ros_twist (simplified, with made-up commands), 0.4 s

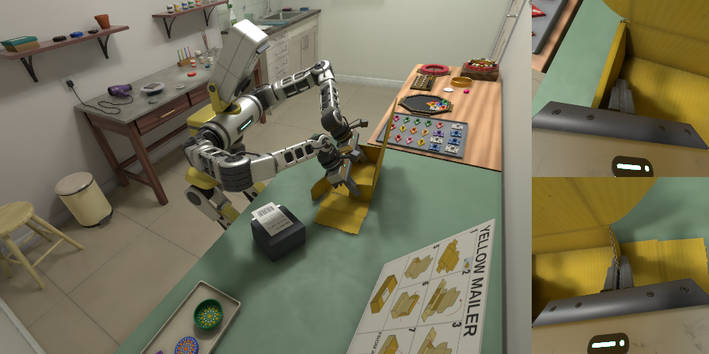R 573 -85 42, 61 8 -79, 13 -99 0, 2. L 547 129 28, 58 21 -79, 13 -98 -17, 0. Base. Camera 680 -802 672, -42 66 -62, 88 47 -10

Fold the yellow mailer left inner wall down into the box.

right_twist: {linear: {x: 0.000, y: 0.000, z: 0.000}, angular: {x: 0.00, y: 0.00, z: 0.00}}
right_gripper: {position: 0.000}
left_twist: {linear: {x: -0.002, y: 0.000, z: -0.018}, angular: {x: 0.00, y: 0.00, z: 0.00}}
left_gripper: {position: 0.000}
cmd_vel: {linear: {x: 0.000, y: 0.000}, angular: {z: 0.000}}
